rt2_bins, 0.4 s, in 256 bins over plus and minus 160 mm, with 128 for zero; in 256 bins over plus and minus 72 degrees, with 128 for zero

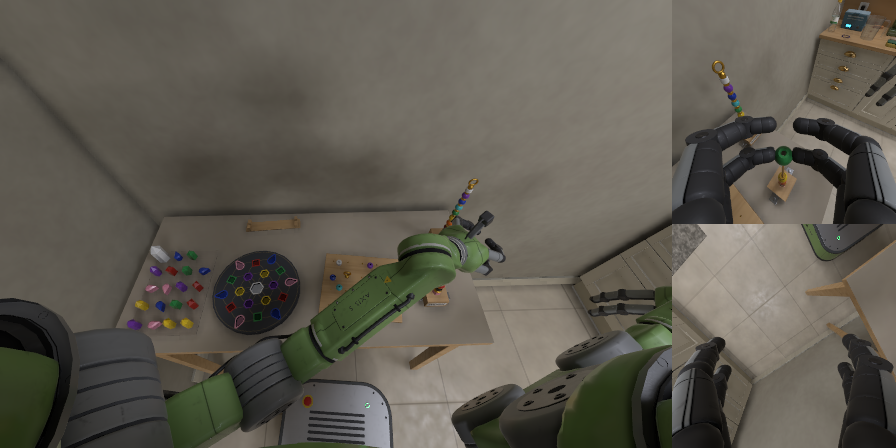R 300 -634 219, 0 0 -100, 51 86 0, 126, tips 18 -74 147, 18 74 147, -18 74 147, -18 -74 147. L 435 -296 308, 51 -68 -53, -80 -60 0, 15, tips 18 16 130, 18 -15 130, -18 -16 131, -18 16 131. Base. Camera 105 1 812, 58 4 -81, 6 -100 0

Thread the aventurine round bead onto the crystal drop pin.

0 128 128 128 128 128 128 0 128 128 128 128 128 128 128 128 128 128 128 128 128 128 110 128 128 128 224 128 128 128 128 128 128 128 128 128 128 128 128 128 128 128
